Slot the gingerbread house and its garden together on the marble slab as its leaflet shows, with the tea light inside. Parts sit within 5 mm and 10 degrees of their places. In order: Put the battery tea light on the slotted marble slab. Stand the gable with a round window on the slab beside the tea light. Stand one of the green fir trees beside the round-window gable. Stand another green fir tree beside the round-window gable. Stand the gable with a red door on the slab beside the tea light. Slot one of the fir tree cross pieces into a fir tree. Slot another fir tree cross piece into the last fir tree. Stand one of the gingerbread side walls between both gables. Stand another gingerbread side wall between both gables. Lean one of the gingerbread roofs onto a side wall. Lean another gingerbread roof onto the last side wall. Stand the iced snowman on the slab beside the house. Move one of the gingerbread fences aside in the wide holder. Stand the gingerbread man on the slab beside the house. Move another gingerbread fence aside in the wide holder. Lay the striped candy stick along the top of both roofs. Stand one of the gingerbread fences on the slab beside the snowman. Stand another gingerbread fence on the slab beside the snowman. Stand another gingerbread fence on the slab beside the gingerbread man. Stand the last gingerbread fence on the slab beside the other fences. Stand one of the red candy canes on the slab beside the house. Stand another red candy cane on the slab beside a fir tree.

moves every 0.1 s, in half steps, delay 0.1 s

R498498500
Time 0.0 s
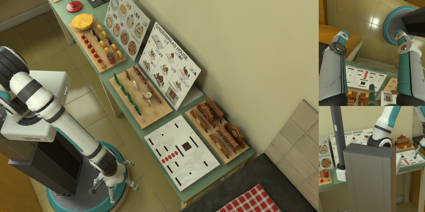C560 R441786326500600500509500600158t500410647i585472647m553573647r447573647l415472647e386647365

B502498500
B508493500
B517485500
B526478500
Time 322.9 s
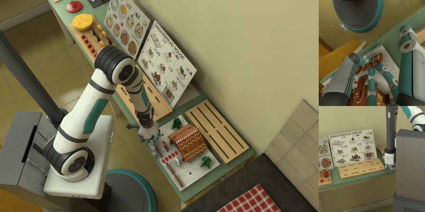C560 R471833390503599488586503551016t500483646i600468639m509512647r491512647l398467639e456671384

Rt500502501i510497492l491497492
Ri506498495
Rt500501500i504499496l494498494
R498494498i502499498r500499500l496499496
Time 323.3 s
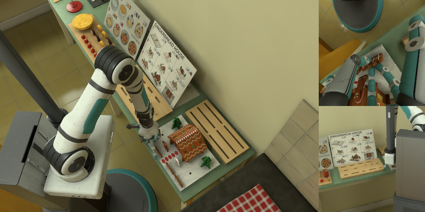C560 R471833390503599488586503551016t500484647i611464631m509513647r490513647l391464633e456671384

R498486498l496499496
R498470500
R498452504
R498446520502496500500t500497500m501502500r499502500
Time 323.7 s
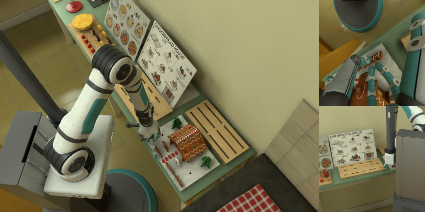C560 R471827391503599488586503551015t500485647i612463629m509513647r490512647l390464632e453666381

R497454542506492501500r499503500
R495464570510488503500
R494472594511482505500
R495474608511478505500
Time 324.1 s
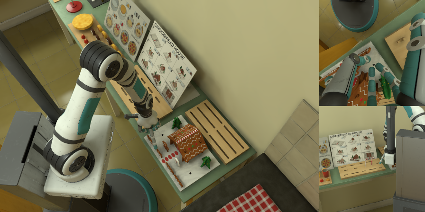C560 R471820402503600493582501557020t500482647i612463629m510514647r490515647l390464632e448661380

R494474612513478506500
R494474614513478506500
R494474612513478508500
R494480600513482508500
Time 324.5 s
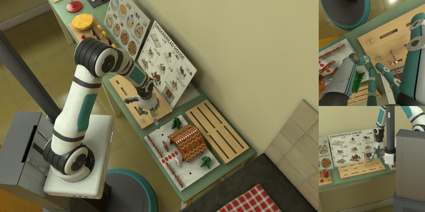C560 R469814427499600502572499570020t500482647i612463629m510514647r489515647l390464632e443662384

R496488578511486505500
R498498550508490503500
R499504524504494502500
R497508508
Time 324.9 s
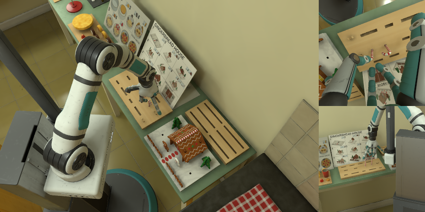C560 R468813442495600508565497576020t500482647i612463629m510514647r489515647l390464632e442665389

R500504502
hold
R498500498
hold
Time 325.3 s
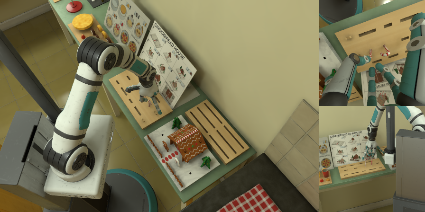C560 R468814443494600508564497577020t500482647i612463629m510514647r489515647l390464632e443666390

hold
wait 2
R500506498
R498518498
R498532498
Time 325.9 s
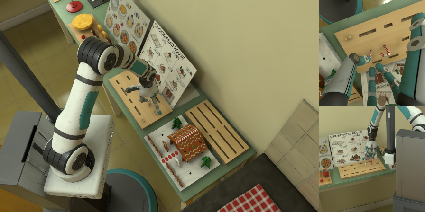C560 R468815443494600508564497577020t500482647i612463629m510514647r489515647l390464632e443667390

R498540498
R498542498
R498538498502500500500t500502500m499499500r501498500l497499497
R498528498l496499496
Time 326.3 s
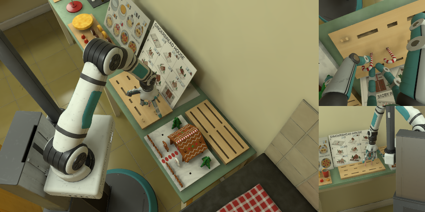C560 R468824443494600508564498577020t500482647i612463629m510514647r489515647l390464632e445672394

R498516498m498498499r501498499l497499497
Rt500505499m497495499r503496499
R498500498t500506500m497495500r503495500
Rm497496500r503496500
